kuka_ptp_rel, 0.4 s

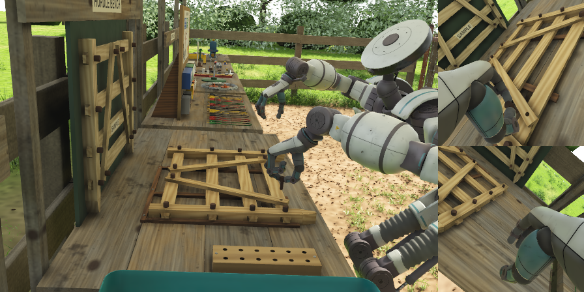R joints 144 100 -90 135 84 -72 27, 528 -425 159, -1 0 -100, 98 17 -1, 52, tips 21 22 153, 30 94 155, 5 94 155. L joints 109 84 -66 133 82 -60 18, 590 293 103, 3 -1 -100, -84 55 -3, 4, tips 24 -40 133, 27 -73 135, 8 -55 81. Torso joints 272. Base. Camera 834 1540 588, -3 -96 -29, -100 2 5

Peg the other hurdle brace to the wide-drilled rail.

R: PTP_REL {A1 0.01, A2 0.13, A3 0.00, A4 0.00, A5 0.06, A6 0.05, A7 -0.12}
R: GRIP(51.7)
L: PTP_REL {A1 -0.69, A2 -0.24, A3 -0.28, A4 1.26, A5 -1.73, A6 0.34, A7 1.76}
L: GRIP(0.2)
